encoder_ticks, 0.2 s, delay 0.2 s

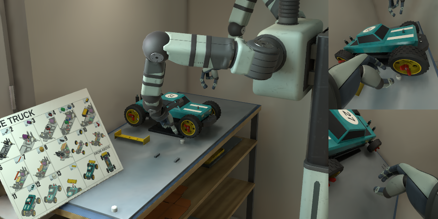R joints 141 17 1 136 7 32 -12, 432 -235 149, 0 0 -100, 100 -1 0, 23, tips 12 21 104, 20 57 105, 5 58 105, -9 34 55. L joints 105 31 26 103 -12 -14 -57, 430 79 68, -37 -32 -87, -66 75 0, 18, tips 13 -18 105, 13 -61 105, 5 -36 62, -8 -34 56. Torso joints 776. Base. Camera -383 1565 772, 47 -81 -35, -87 -49 -1
3655,2242,2064,3591,2125,2411,1909,23,12,21,104,20,57,105,5,58,105,-9,34,55,3246,2406,2349,3217,1917,1893,1395,18,13,-18,105,13,-61,105,5,-36,62,-8,-34,56,776,0,0,2048

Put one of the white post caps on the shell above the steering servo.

3655,2242,2064,3591,2125,2411,1910,24,12,22,104,20,57,105,5,58,105,-9,34,55,3172,2384,2354,3202,1886,1936,1372,18,13,-18,105,12,-61,106,5,-36,62,-8,-33,56,776,0,0,2048
